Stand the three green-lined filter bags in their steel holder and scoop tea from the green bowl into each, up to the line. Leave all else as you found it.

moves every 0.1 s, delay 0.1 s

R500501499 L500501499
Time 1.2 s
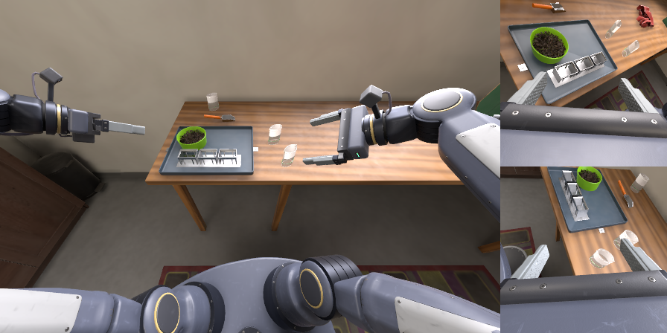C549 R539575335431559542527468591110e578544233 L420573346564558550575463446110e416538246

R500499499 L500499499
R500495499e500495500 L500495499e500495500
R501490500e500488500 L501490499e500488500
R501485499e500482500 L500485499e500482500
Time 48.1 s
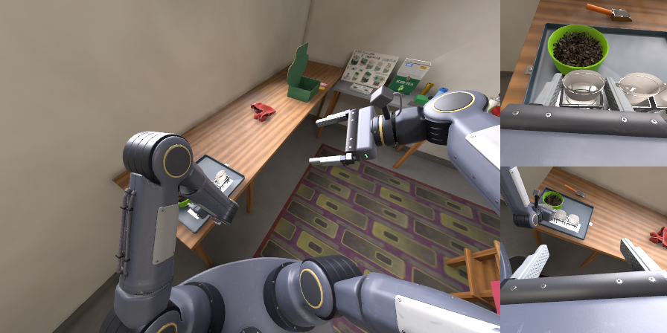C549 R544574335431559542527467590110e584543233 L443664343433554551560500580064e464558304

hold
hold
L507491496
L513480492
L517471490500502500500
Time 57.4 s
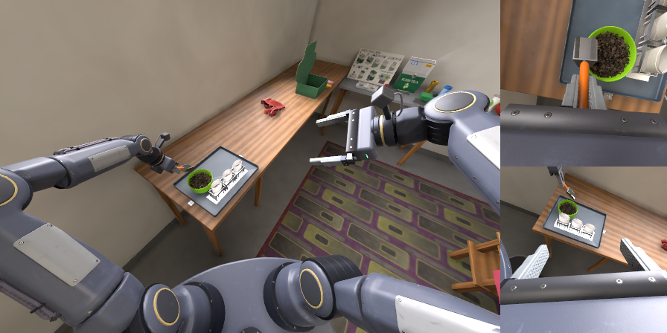C549 R545574335431559542527467590110e584543233 L422645365517594530588499453013e406555279

L512486456487500507500e509485479
L510490465489499506500
L508494476492499504500
L505498488
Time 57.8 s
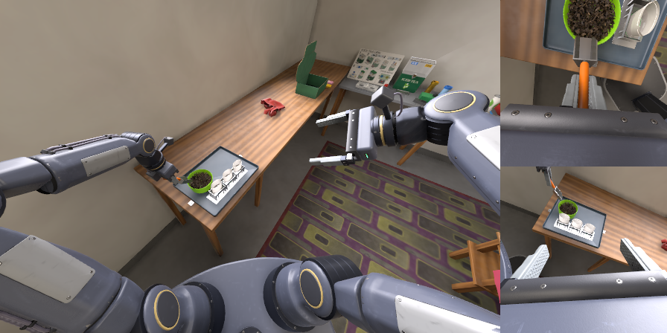C549 R545574335431559542527467591110e584543233 L426639347507599514589500454013e412547271

L504499496
hold
hold
hold
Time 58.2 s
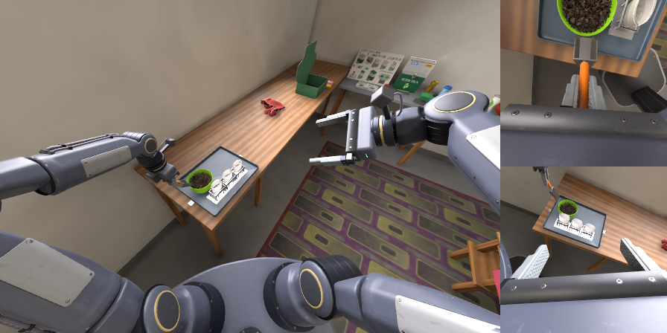C549 R545574335431559542527467591110e584543233 L427638344505599510589500454013e413546270

L501501500
L501502500
L501502501
hold
hold
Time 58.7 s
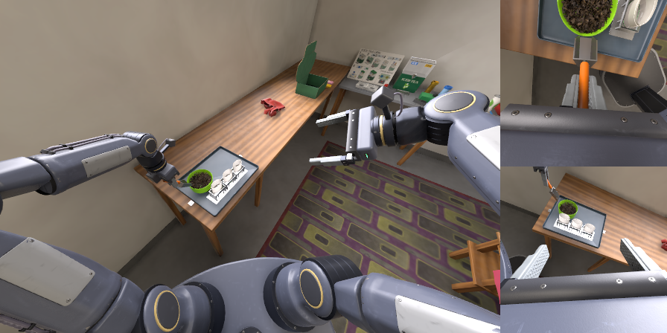C549 R545574335431559542527467590110e584543233 L427639344505599510589500454013e413547270

hold
L506508507497500501500
L509516514495500502500
L511521518496501502500
L511522518498500502500
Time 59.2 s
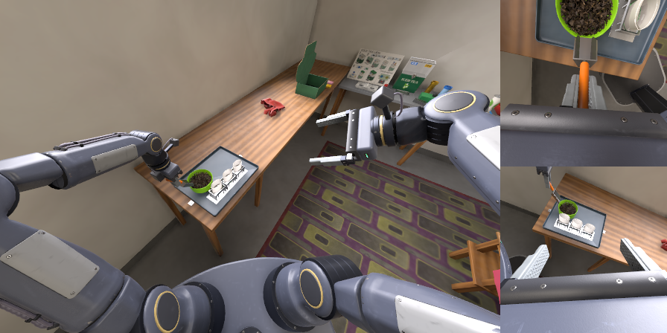C549 R545574335431559542527467590110e584543233 L428642348504600506589499454013e413549276

L511522517500500501500
L510521515502500499500
L507520512506500497500
L506518508509500496500e492502496
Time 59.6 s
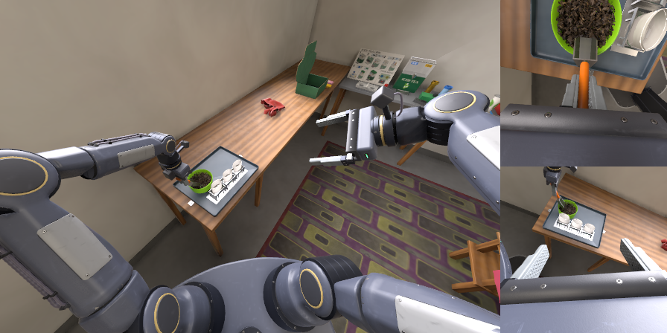C549 R545574335431559542527467590110e584543233 L432651355503600505589499454013e414555287

L504515503513500494500e493496487
L502514501516500492500e492494482
L501514500517500491500e488497482
L502514501517500491500e482502485
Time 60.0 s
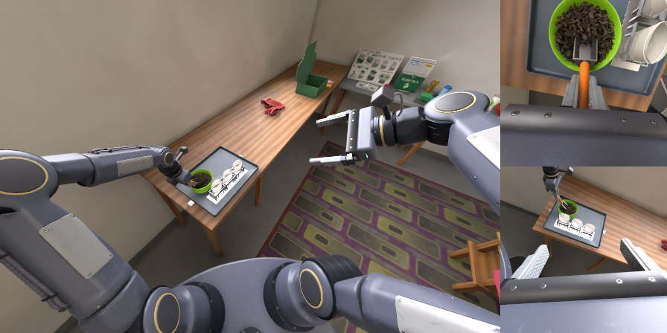C549 R545574335431559542527467590110e584543233 L433657357511597520589500454013e414553285

L504513503516500492500
L505510507514500493500
L507509508513500494500
L506509506513500494500
